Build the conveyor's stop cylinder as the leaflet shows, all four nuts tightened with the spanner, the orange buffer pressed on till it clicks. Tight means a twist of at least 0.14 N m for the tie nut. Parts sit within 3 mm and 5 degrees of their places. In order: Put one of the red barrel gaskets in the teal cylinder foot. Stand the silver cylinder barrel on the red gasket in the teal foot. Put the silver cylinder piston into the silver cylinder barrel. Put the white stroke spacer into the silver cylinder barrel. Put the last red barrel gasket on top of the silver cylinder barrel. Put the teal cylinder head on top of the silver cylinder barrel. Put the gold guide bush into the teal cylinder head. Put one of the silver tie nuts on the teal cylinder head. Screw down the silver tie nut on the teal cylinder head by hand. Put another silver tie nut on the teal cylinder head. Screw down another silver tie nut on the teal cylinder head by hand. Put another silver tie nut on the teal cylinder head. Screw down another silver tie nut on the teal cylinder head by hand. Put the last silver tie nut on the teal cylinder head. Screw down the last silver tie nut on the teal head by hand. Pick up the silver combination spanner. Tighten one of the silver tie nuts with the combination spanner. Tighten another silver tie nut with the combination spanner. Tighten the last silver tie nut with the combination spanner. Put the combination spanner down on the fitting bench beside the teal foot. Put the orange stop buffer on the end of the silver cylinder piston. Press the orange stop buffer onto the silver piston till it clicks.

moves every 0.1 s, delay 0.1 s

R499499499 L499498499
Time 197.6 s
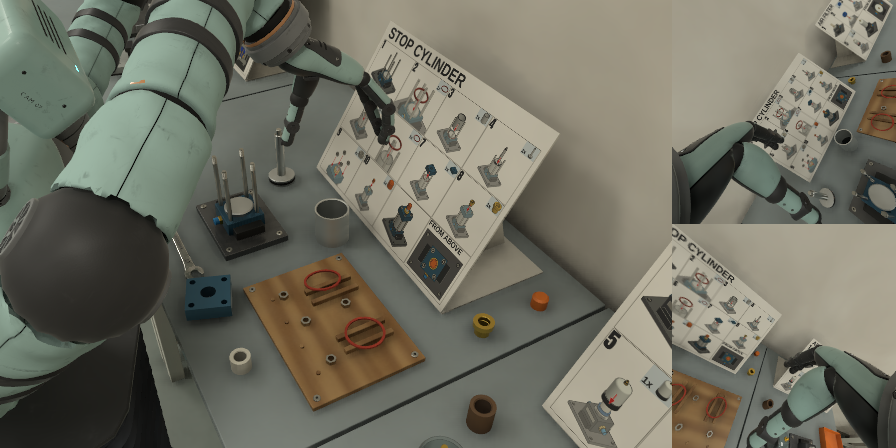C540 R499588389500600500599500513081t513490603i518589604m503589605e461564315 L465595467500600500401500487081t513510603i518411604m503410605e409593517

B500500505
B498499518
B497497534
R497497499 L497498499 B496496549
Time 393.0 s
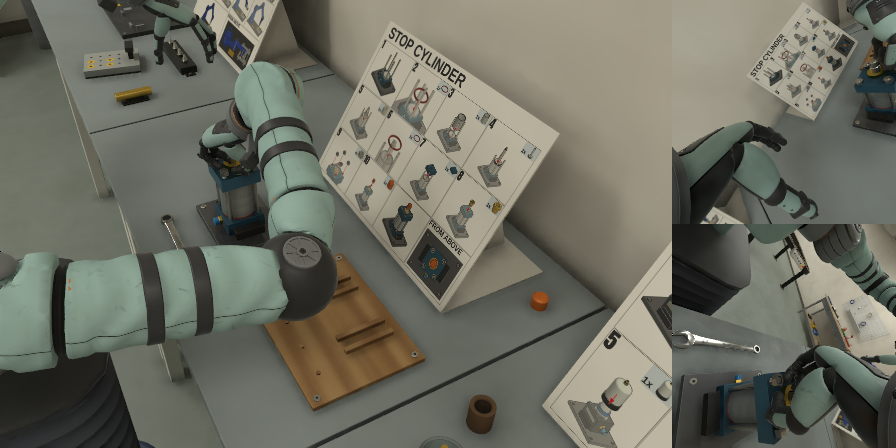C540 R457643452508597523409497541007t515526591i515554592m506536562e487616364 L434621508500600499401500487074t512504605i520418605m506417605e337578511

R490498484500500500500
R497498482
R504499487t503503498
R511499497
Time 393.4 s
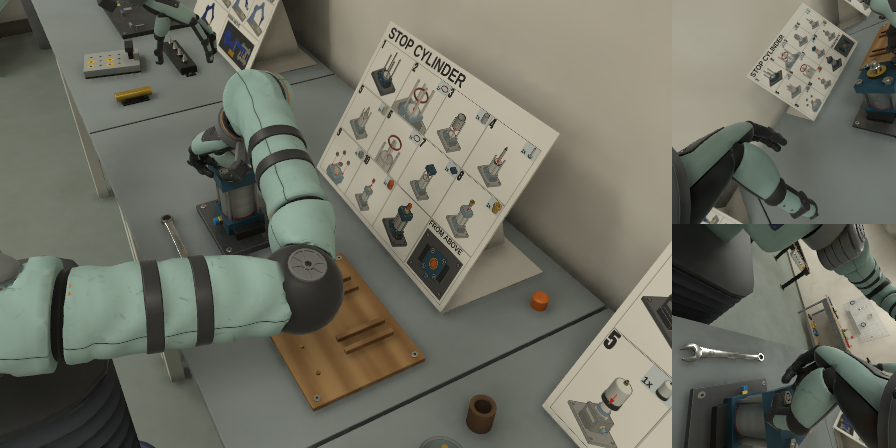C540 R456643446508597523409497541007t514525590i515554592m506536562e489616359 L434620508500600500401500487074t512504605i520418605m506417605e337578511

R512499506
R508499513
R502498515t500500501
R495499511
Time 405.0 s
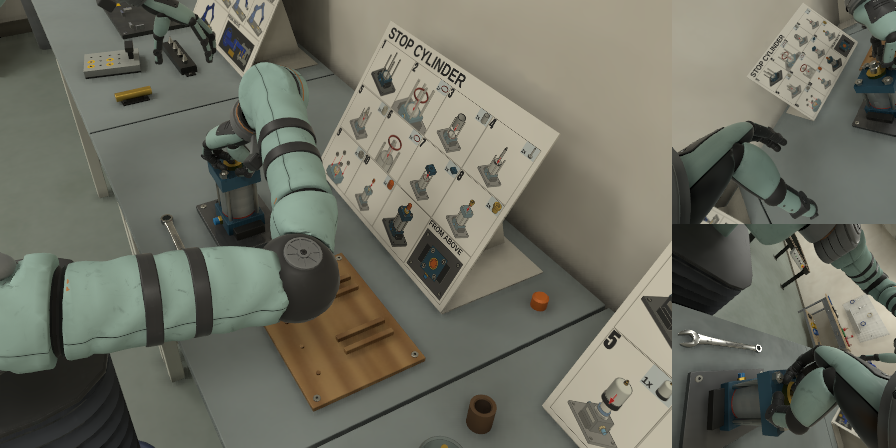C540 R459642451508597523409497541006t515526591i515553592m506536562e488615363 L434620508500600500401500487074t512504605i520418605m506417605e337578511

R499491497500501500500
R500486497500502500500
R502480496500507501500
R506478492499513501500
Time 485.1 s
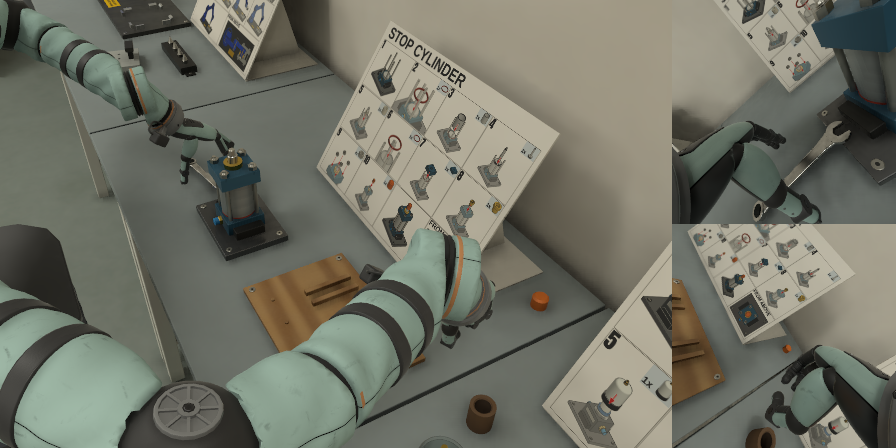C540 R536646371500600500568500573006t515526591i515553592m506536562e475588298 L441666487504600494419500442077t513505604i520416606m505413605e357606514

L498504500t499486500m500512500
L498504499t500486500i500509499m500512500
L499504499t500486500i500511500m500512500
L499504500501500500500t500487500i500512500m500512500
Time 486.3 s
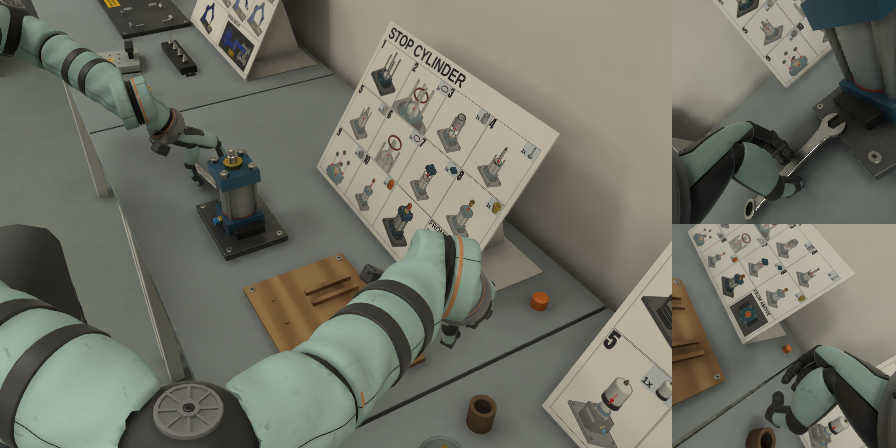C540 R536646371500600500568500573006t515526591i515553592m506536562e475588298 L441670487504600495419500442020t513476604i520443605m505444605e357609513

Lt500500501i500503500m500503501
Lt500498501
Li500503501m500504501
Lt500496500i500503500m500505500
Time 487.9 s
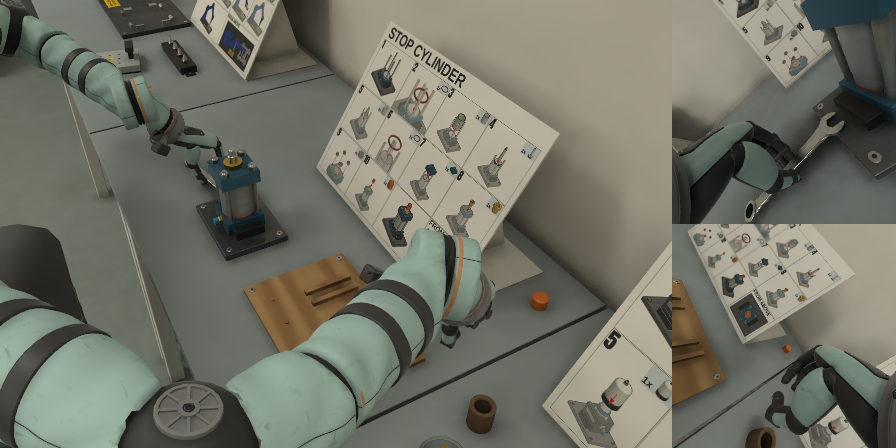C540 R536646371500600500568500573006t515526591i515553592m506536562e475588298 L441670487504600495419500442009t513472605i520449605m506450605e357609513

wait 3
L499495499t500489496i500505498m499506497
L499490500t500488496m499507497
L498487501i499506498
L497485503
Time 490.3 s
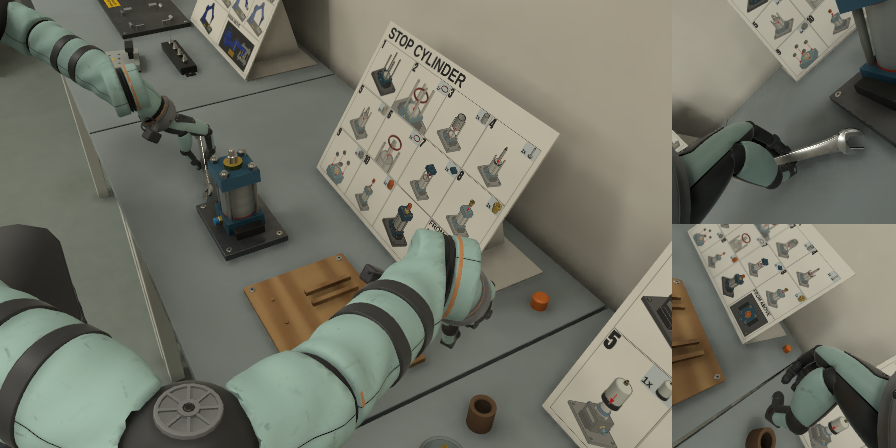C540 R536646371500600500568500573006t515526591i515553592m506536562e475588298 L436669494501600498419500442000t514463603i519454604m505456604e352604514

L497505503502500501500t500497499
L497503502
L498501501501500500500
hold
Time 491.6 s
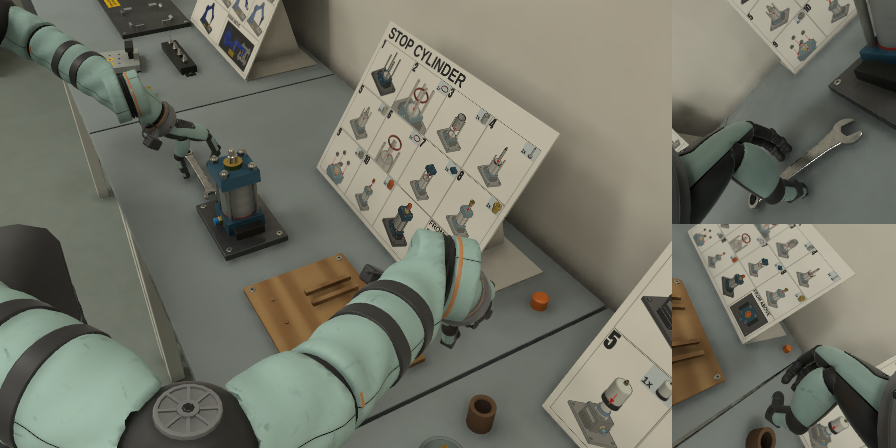C540 R536647371500600500568500573006t515526591i515553592m506536562e475588298 L435670495500600500419500442048t512490605i521429605m505431605e352605514

Lt501502499i500501500
Lt500499500
hold
hold
hold
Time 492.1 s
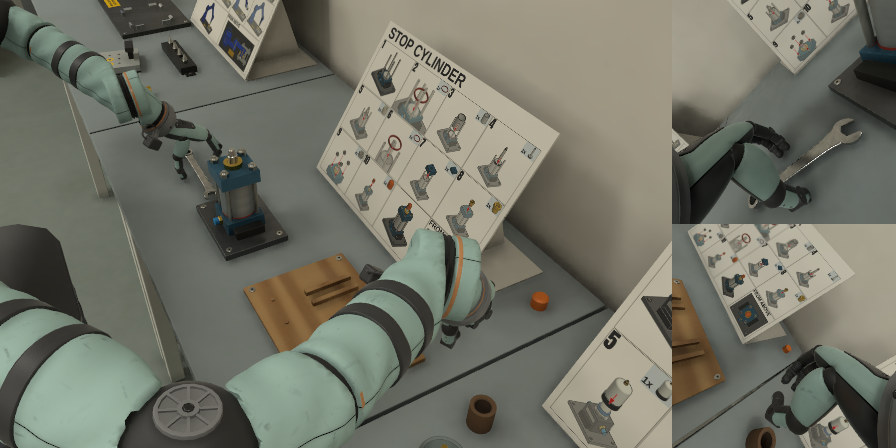C540 R536646371500600500568500573006t515526591i515553592m506536562e475588298 L435670495500600500419500442051t513493604i520429605m506429605e352605514

Lm501500500
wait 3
L500494499
L500489499m500500501
L499488500
L499489500m499500500
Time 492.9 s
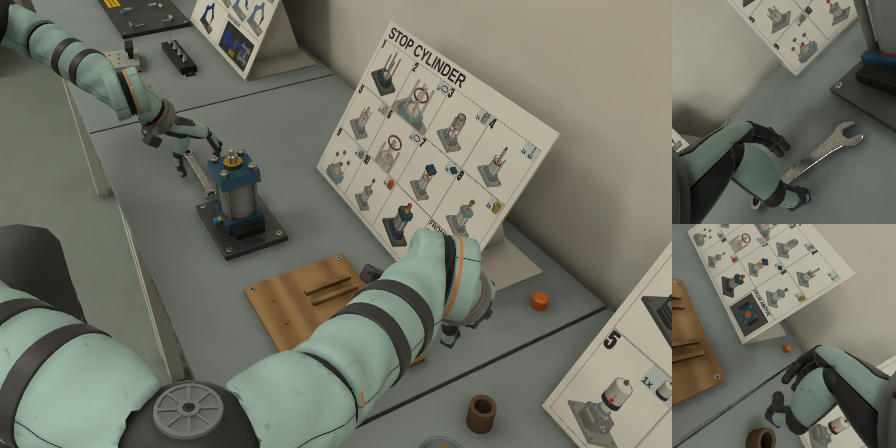C540 R536647371500600500568500573006t515526591i515553592m506536562e475588298 L435668495500600500419500442051t512493604i520429605m506429605e352603515

L499492499
hold
hold
hold
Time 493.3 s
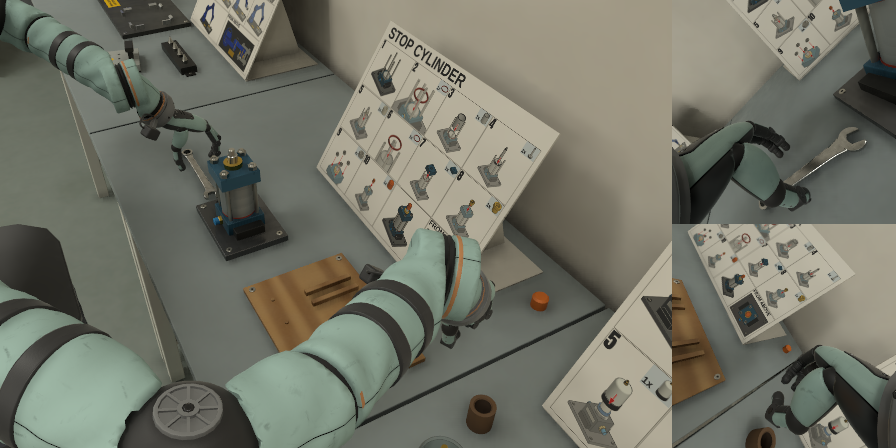C540 R536646371500600500568500573006t515526591i515553592m506536562e475588298 L435666495500600500419500442051t512493604i520429605m505429605e352602515

Li499499500m500501500
Lt500504501i498495501m500509498
Lt500510501i496488501m499525484
Lt500515499i495485499m500530468
Lt501514498i495488498m500522464
Lt500509498i496493498m501511475
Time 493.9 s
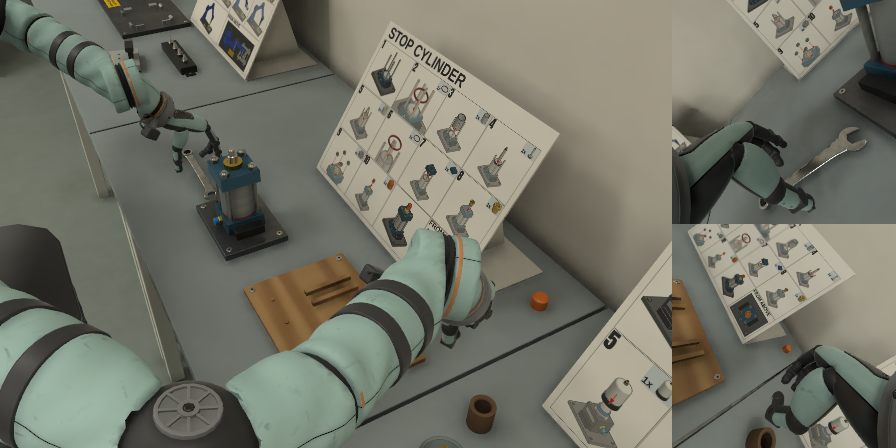C540 R536646371500600500568500573006t515526591i515553592m506536562e475588298 L435666495500600500419500442056t513506604i515414605m505460576e352602515

Lm501504490
Lm500501494
Lm500500496
hold
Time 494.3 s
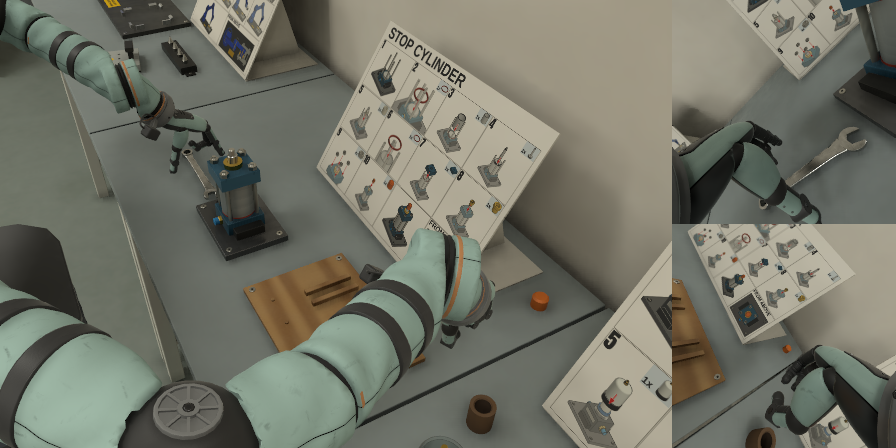C540 R536646371500600500568500573006t515526591i515553592m506536562e475588298 L435666495500600500419500442060t513510603i513412604m505463564e352602515

hold
hold
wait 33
L499499499500502501500t500496501i500501500
L499499498500504501500t501491499i500507501
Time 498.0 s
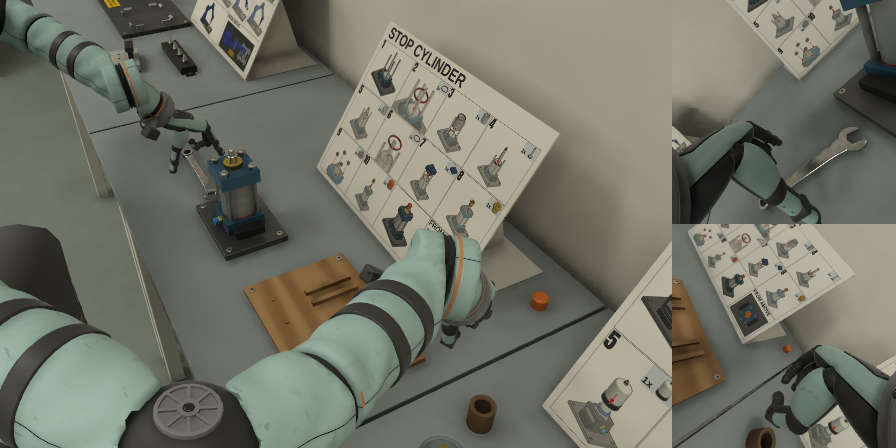C540 R536646371500600500568500573006t515526591i515553592m506536562e475588298 L435666495499600500417499444058t512509604i513414605m505463563e352602515

L500500496499507501500t501487495i500512494
L500500495498510502500t500486489i500511491e503493501
L500500496498509502500t500488487i500508488
L500500497499506501500t500489491i500507489
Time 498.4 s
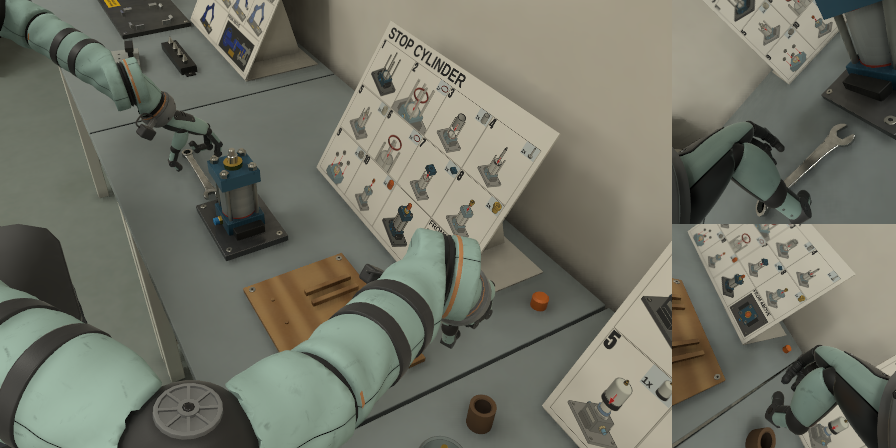C540 R536646371500600500568500573006t515526591i515553592m506536562e475588298 L436666493497600498411496454033t513491593i513428596m505463562e352599515

L500502499500503501500t501489495i501510494
L499506500t501490499i501510497
L499509499t501495499
L499510499i501505500
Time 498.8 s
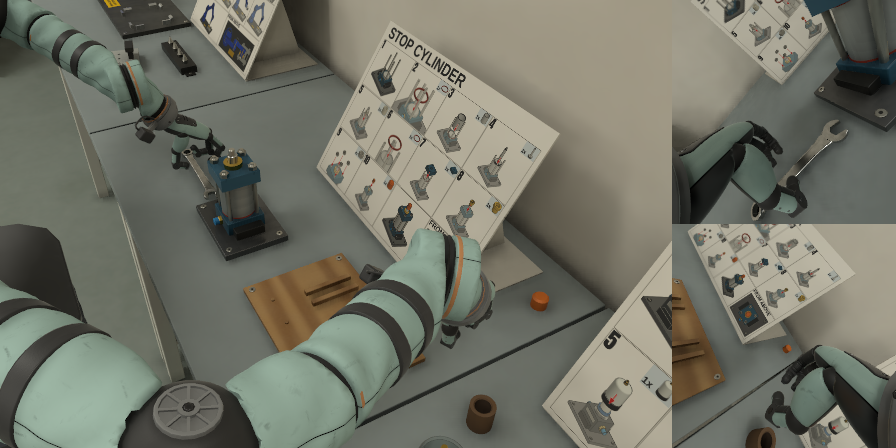C540 R536647371500600500568500573006t515526591i515553592m506536562e475588298 L436670493496600498410495456018t514482591i514439592m505463562e352601515

L499509500t500501500i501505500
L499508500
L499507499t500498500
L499505500t500496500
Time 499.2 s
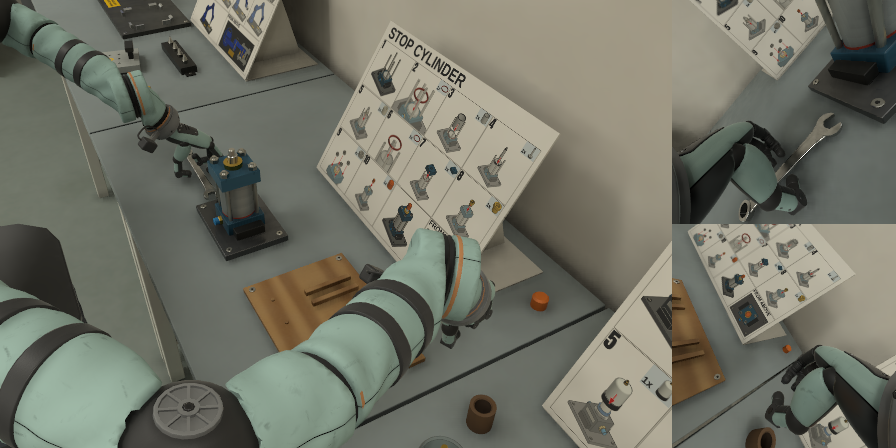C540 R536646371500600500568500573006t515526591i515553592m506536562e475588298 L436674493496600498410495456016t514482591i515443592m505463562e353604514

Lt500496499i500504499m500500499
Lt500492498i501508497m500500497
Lt501488496i502512495
Lt500500501i499497502m500500501
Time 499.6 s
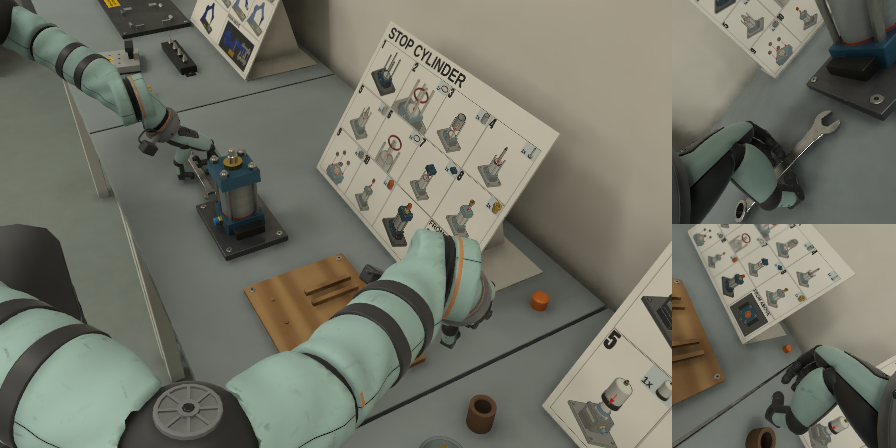C540 R536647371500600500568500573006t515526591i515553592m506536562e475588298 L436674493496600498410495456005t514474589i516450589m505463560e353604514

Li499493503m500500502
Li499498502
L499500499t500499500i500503500m500500499
Lt500497499m500500497
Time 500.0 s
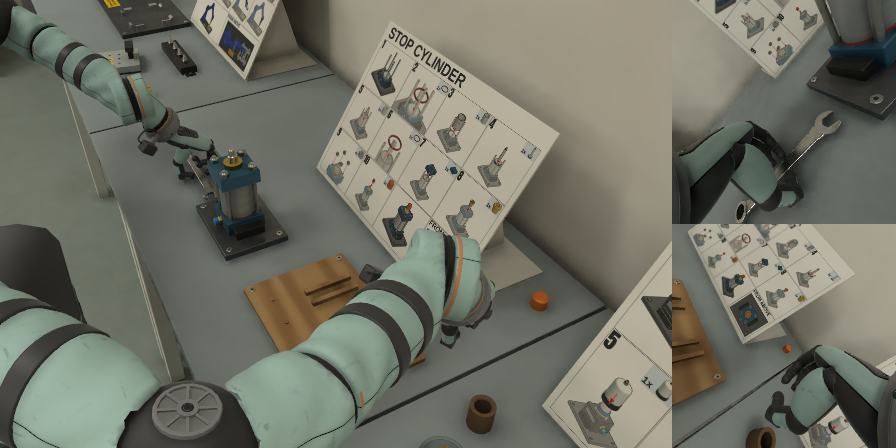C540 R536646371500600500568500573006t515526591i515553592m506536562e475588298 L436674493496600498410496456008t514476590i515448590m505463561e353604514

L499500500i500504500
Lt500498499i500503500m500500497
Lt500498499i500503500m500500497
hold
L499501500t501498500m500500497
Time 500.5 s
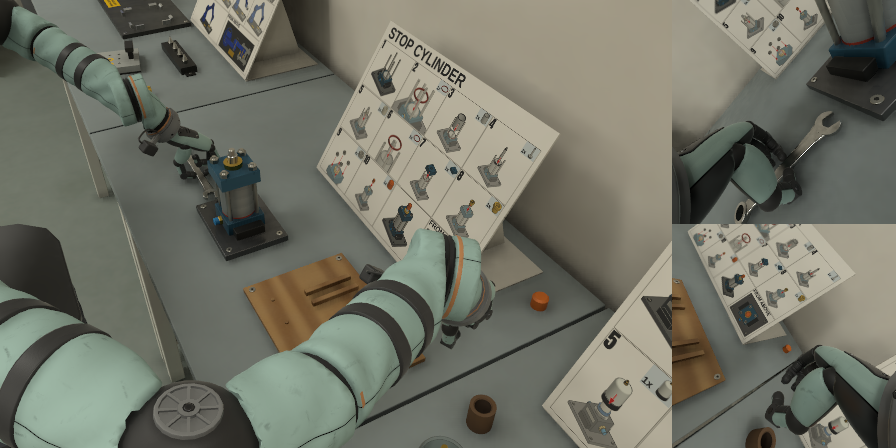C540 R536647371500600500568500573006t515526591i515553592m506536562e475588298 L436674493496600498410496456004t514474589i515451590m505463557e353604514

Lt501497500i501503500
hold
Lm500499499
Lt500497499
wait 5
L498500499
hold
L499501499
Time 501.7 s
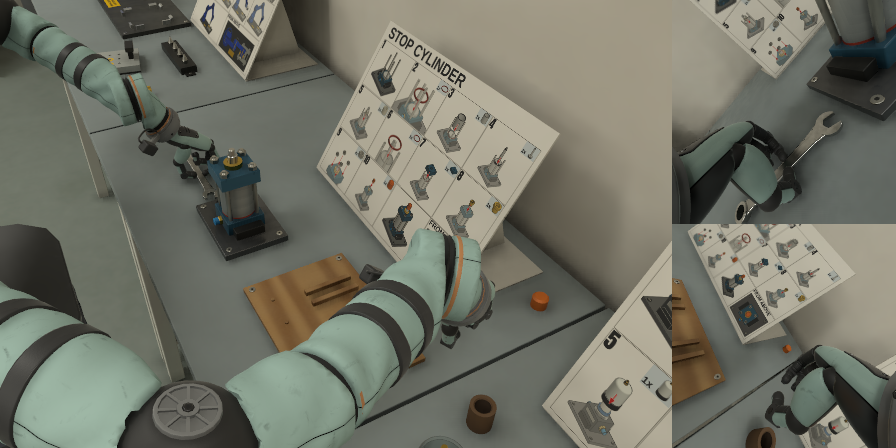C540 R536646371500600500568500573006t515526591i515553592m506536562e475588298 L436674493496600498410496456004t515473590i516452591m505462554e353604514

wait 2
Li500503499
L499500500498500503500
L499500500497500506500m500500501
L499500500497500507500t501497499
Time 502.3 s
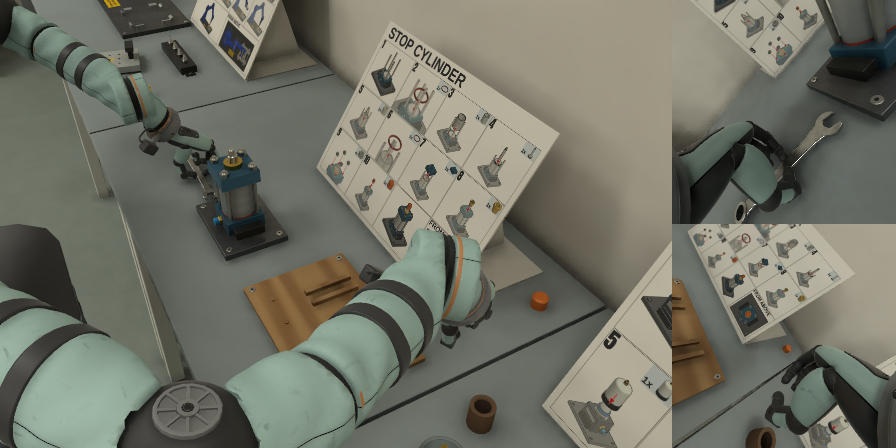C540 R536646371500600500568500573006t515526591i515553592m506536562e475588298 L436674493493600497411492456004t514473590i516452590m505462554e354604514

L499500500496500508500
L499500500496500508500
L499500499496500507500t500495498i500504499m500500499
L499500499497500505500
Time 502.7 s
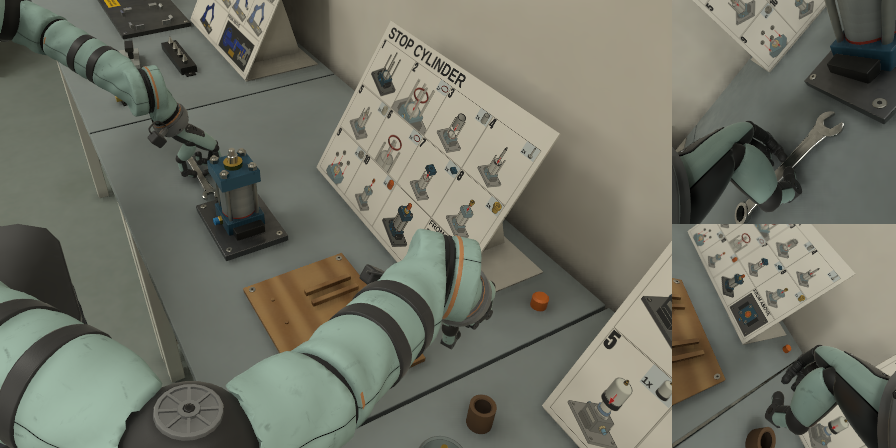C540 R536647371500600500568500573006t515526591i515553592m506536562e475588298 L436674493482598491412480457004t515474590i516452590m505462555e358602515

hold
hold
L498497500
L497492500
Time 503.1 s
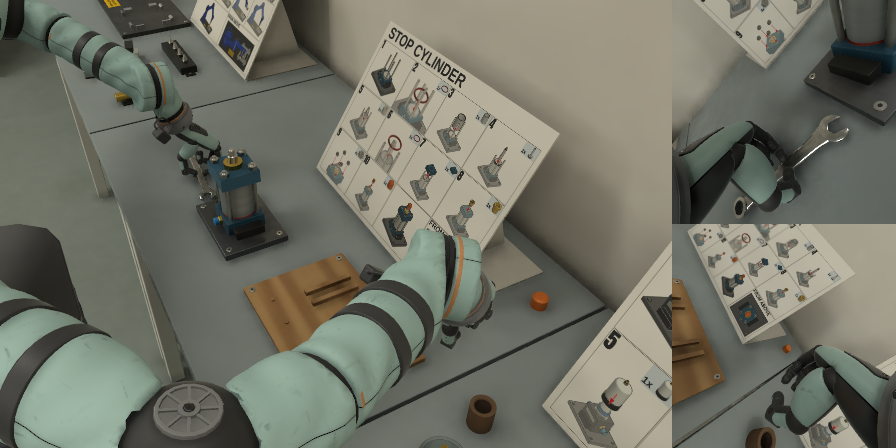C540 R536647371500600500568500573006t515526591i515553592m506536562e475588298 L435673493479597490413477457003t514473590i516453590m505462554e358601515

L498486501t502494498i501504499m500500499
L498483501
L498483502
L499486501
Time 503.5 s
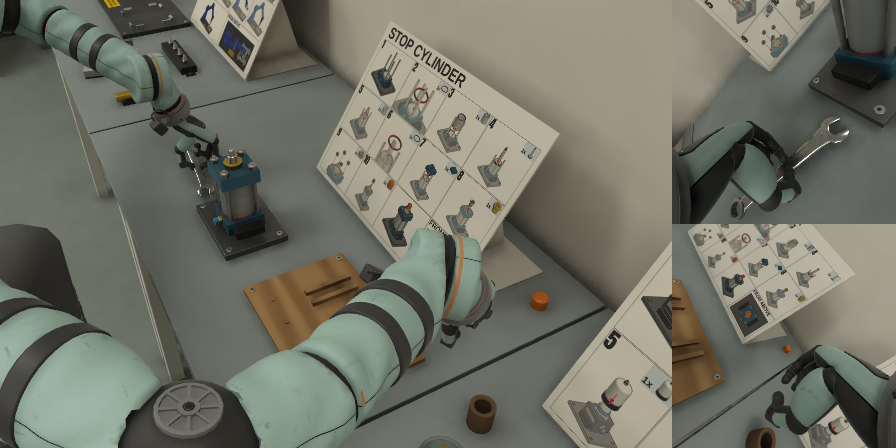C540 R536646371500600500568500573006t515526591i515553592m506536562e475588298 L435668493479597490413476457003t515473591i516453591m505462553e357597516

L499491501
Lt501493497
hold
hold
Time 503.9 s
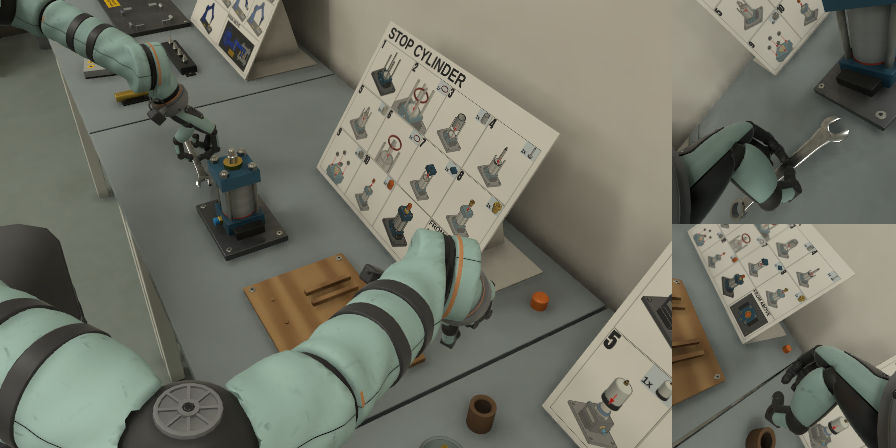C540 R536646371500600500568500573006t515526591i515553592m506536562e475588298 L435665494479597490413476457003t515473591i516453591m505462553e357596516

L500499499
L501499500500501501500
L503498501500503502500
L505498501499503502500
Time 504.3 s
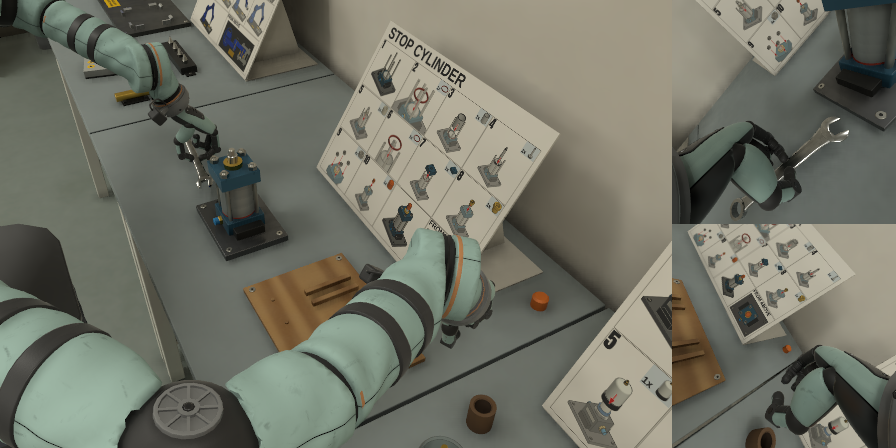C540 R536646371500600500568500573006t515526591i515553592m506536562e475588298 L436665494477597490412475459003t515473591i516453591m505462553e358596516

L507499502499504503500
L508499501498505503500
L508499501498505503500
L508499502499504504500
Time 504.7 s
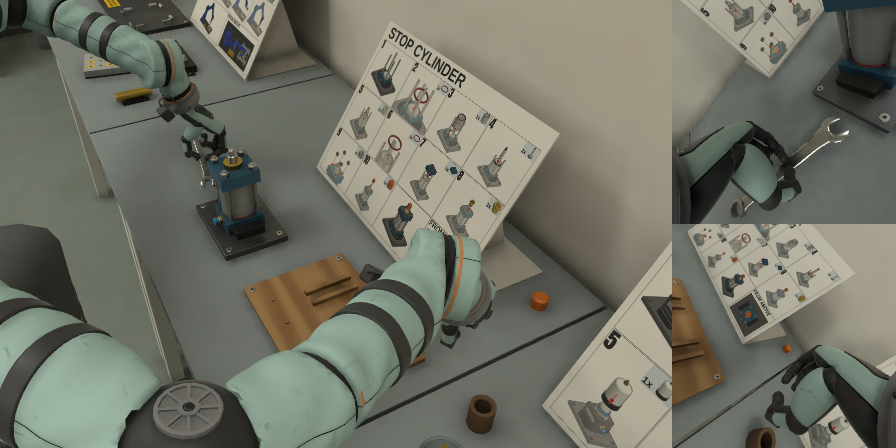C540 R536646371500600500568500573006t515526591i515553592m506536562e475588298 L439666495472595489411470465002t515473591i516453591m505462553e362597515

L508498502499504504500
L508498502499505503500
L509499501499505503500
L508499502498505504500
